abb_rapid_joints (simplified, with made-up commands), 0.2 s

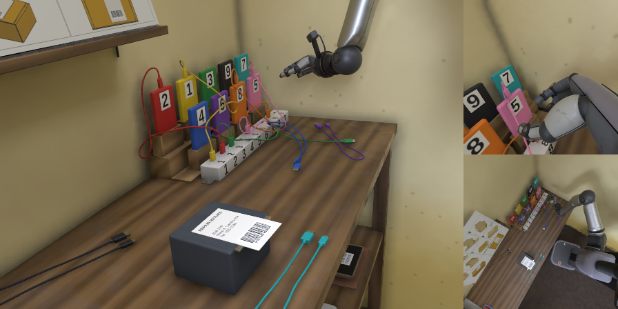R joints 131 46 -12 115 5 72 55, 487 -450 177, 92 -10 -37, -8 -99 6, 24, tips 13 11 104, 13 59 105, 5 37 63, -9 34 55. Torso joints 826. Base. Camera 332 706 419, 25 -89 -38, -97 -24 -8
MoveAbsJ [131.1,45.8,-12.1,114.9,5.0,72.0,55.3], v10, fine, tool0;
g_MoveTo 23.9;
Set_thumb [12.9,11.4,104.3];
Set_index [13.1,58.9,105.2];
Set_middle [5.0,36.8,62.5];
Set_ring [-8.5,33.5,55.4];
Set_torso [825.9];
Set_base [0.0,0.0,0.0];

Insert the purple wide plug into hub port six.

MoveAbsJ [135.0,42.2,-17.5,116.9,-0.2,61.5,53.5], v150, fine, tool0;
g_MoveTo 13.8;
Set_thumb [12.9,21.4,104.3];
Set_index [13.1,55.9,105.3];
Set_middle [4.9,36.8,62.7];
Set_ring [-8.6,33.5,55.5];
Set_torso [826.7];
